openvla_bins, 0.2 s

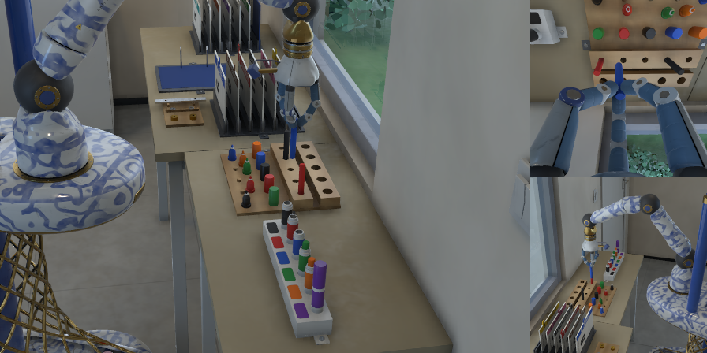R 62 -119 1609, -3 87 50, 34 -46 82, 7, tips 0 -9 146, 10 6 146, -11 6 146. Base. Camera 867, 3 -87 -49

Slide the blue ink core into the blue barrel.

128 143 93 128 128 128 0 128 128 128 128 128 128 128 128 128 128 128 128
